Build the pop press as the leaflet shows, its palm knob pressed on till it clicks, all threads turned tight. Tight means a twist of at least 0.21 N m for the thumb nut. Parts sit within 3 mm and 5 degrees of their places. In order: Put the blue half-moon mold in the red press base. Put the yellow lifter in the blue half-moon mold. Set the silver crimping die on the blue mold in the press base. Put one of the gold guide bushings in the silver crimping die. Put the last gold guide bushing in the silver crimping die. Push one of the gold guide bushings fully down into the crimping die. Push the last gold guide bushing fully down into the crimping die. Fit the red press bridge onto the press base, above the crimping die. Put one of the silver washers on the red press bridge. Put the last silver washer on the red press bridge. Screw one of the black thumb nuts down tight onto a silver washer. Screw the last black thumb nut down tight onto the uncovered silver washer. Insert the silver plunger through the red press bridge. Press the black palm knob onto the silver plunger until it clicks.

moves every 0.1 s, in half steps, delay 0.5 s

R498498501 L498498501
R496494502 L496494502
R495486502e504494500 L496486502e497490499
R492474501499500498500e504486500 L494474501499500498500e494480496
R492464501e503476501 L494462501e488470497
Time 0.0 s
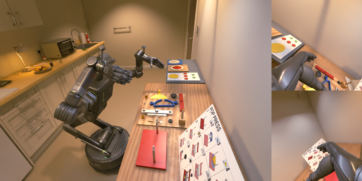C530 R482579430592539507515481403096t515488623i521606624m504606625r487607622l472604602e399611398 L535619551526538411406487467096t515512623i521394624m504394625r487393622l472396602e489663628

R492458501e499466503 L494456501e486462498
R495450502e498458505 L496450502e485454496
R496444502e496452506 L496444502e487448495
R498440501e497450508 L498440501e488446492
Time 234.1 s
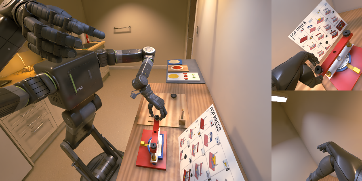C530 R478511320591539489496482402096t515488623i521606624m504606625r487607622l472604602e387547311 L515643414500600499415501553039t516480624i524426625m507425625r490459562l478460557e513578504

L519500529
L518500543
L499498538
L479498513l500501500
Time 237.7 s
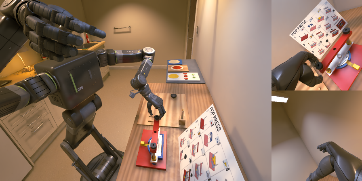C530 R478511320591539489496481402096t515488623i521606624m504606625r487607622l472604602e387547312 L513643416501600500415501553042t514480625i524422626m507425626r490460566l479461559e513580506

L532498549t499500500m500499500
L518500551t495497499
L490500550t495494499
L461500530e493500522
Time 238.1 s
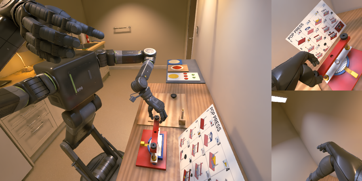C530 R477511319591539489496482402096t515488623i521606624m504606625r487607622l472604602e387547312 L515643409500600501415500553038t515480624i523427625m507427625r490460566l479461559e514579498

L454498494t500499500e505500484
L460496460t501500500e514500451
L460498444
L476498447i501506500
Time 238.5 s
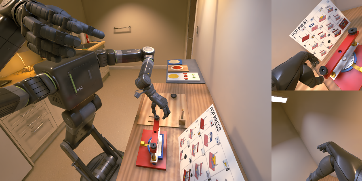C530 R477511320591539489496482402096t515488623i521606624m504606625r487607622l472604602e387547312 L520643417500600500415500553040t515481624i523426625m507426625r490460566l479461559e512579507

L510498456m500504500
L539498482i500501500m500504500
L543498514m500501500
L537498537
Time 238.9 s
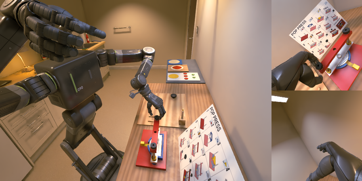C530 R478511320591539489496481402096t515488623i521606624m504606625r487607622l472604602e387547311 L513643416501600500415500553042t515480624i523422626m506424625r490460566l479461559e513579506

L530498549t499500500
L518498553t495497500
L490500552t495494500e488494546
L463500531e495494524
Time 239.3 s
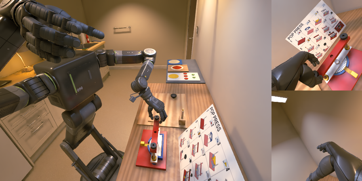C530 R477511319591539489496482402096t515488623i521606624m504606625r487607622l472604602e387547312 L515643409500600501415500553038t515480624i524427625m506426626r490460566l479461559e514580498

L456498494t500499500
L460498460
L458498442t501501500
L474500445
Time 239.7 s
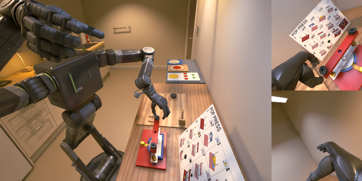C530 R477511320591539489496482402096t515488623i521606624m504606625r487607622l472604602e387547312 L520643417500600500415500553040t515481625i524427625m506426625r490460566l479461559e512579507

L510500456i500503500
L539498482m500504499
L543496514i500499500m500501500e497490520
L535498537i500499500e494488542
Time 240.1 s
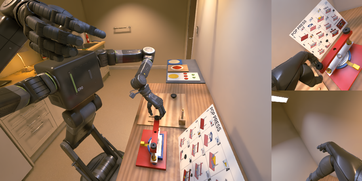C530 R478511320591539489496481402096t515488623i521606624m504606625r487607622l472604602e387547312 L513643416501600500415501553041t514480625i523422626m506425626r490460566l479461559e513579506

L532498549e490490550
L518498551t495496499e490492554
L488498552t495493499
L461500530t498497500
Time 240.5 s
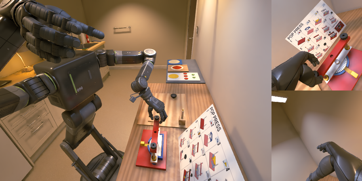C530 R477511319591539489496482402096t515488623i521606624m504606625r487607622l472604602e387547312 L515643409500600501415500553039t515480625i523427626m506427625r490460566l479461559e514581498

L454500494t500499500
L460498460t501501500
L460498444
L476500447i501507499
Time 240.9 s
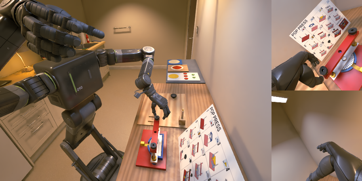C530 R477511320591539489496482402096t515488623i521606624m504606625r487607622l472604602e387546311 L520643417500600500415500553040t515481624i524426626m506426625r490460566l479461559e513578506

L510500456e507498462
L539498482i500501500m500504499e502492490
L544496512i500499500m500501499e499486522
L535498537
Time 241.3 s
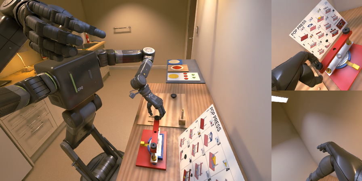C530 R478511320591539489496481402096t515488623i521606624m504606625r487607622l472604602e387547312 L513643416501600500415501553042t515480624i523422626m506424626r490460566l479461559e513580506

L530498549m500499500
L522498547t495497500
L499500532t495494499
L476500509
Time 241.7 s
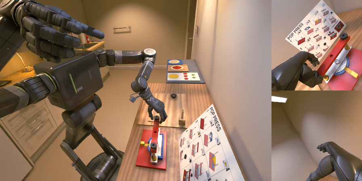C530 R477511319591539489496482402096t515488623i521606624m504606625r487607622l472604602e387547312 L514644408500600501415500553038t515480624i524427625m506426625r490460566l479461559e514580498

L468500487t500499500
L475498477
hold
hold
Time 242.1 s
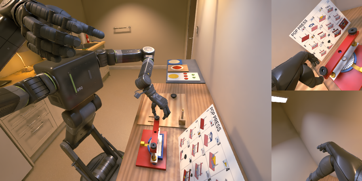C530 R477511320591539489496482402096t515488623i521606624m504606625r487607622l472604602e387547312 L520643417500600500415500553040t515482625i524426625m506426625r490460566l479461559e513579506

L500498502
hold
L500498504
L509498520
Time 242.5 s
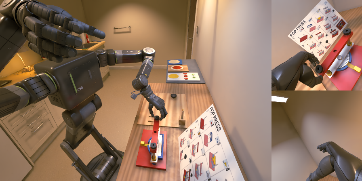C530 R478511320591539489496482402096t515488623i521606624m504606625r487607622l472604602e387547312 L515644414500600500415500553039t514480624i524426625m506426625r490460566l479461559e513580504

L520498539
L510498540
L491498528
L472498495e504498488
